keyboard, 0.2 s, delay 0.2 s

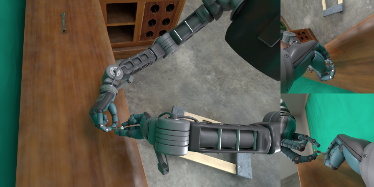R -29 573 184, 33 42 -85, -62 -58 -53, 0, tips 18 35 106, 20 50 107, 6 45 63, -10 43 56. L 11 544 186, -83 55 11, -50 -63 -59, 29, tips 15 -24 124, 24 -69 126, 7 -69 125, -10 -40 66. Base. Camera 1629, 11 85 51, 99 -13 0

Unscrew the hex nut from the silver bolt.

L> s1 k20 e13 j3 x1
